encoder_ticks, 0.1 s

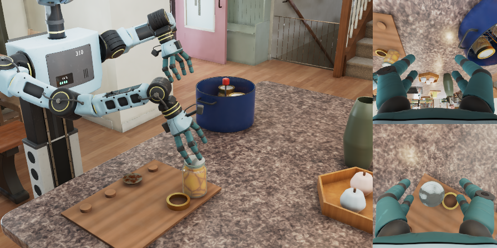R joints 71 -9 -38 42 33 -76 93, 689 26 173, 43 24 -87, 50 -87 1, 92, tips 18 -54 131, 19 54 131, -19 54 131, -19 -54 131. L joints 136 83 -109 137 -89 93 150, 398 296 288, 42 7 -91, -14 99 1, 73, tips 19 45 131, 19 -45 131, -19 -45 131, -19 44 131. Torso joints 794. Base. Camera 1426 -877 808, -59 69 -42, 76 64 -2
2857,1948,1615,2525,2418,1178,3105,92,18,-54,131,19,54,131,-19,54,131,-19,-54,131,3593,2997,809,3609,1030,3103,3757,73,19,45,131,19,-45,131,-19,-45,131,-19,44,131,794,0,0,2048

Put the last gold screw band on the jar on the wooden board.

2822,2023,1680,2582,2541,1163,2868,92,18,-54,131,19,54,131,-19,54,131,-19,-54,131,3593,2996,809,3609,1030,3103,3757,73,19,45,131,19,-45,131,-19,-46,131,-19,45,131,794,0,0,2048
